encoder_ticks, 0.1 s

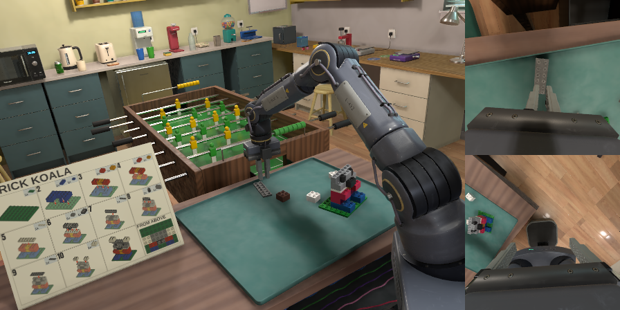R joints 91 -42 96 82 22 95 8, 376 -34 380, 0 0 -100, 0 -100 0, 110. L joints 24 45 -40 68 17 59 -24, 424 601 65, 0 0 -100, 56 -83 0, 14. Torso joints 572. Base. Camera -637 341 642, 86 29 -41, 28 -96 -10
3088,1574,3145,2978,2293,3126,2135,110,2320,2565,1592,2820,2243,2718,1779,14,572,0,0,2048

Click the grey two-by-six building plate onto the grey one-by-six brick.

3089,1574,3145,2978,2293,3127,2134,110,2342,2585,1599,2783,2250,2730,1778,14,572,0,0,2048
